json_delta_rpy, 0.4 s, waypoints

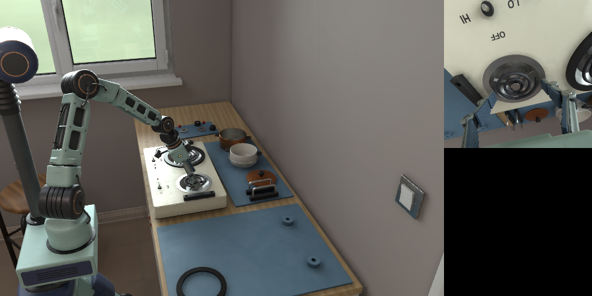R 491 296 95, 40 -1 -91, 0 100 -1, 110. Base. Camera 253 -1064 1009, 22 84 -49, 97 -25 0

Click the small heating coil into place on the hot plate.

{"arm": {"position": {"x": 0.8, "y": 0.1, "z": 14.6}, "rotation": {"roll": 0.3, "pitch": -0.2, "yaw": -0.4}, "grip": 0.79}, "base": {"forward": -0.2, "left": -0.6, "turn_left": 0.0}}
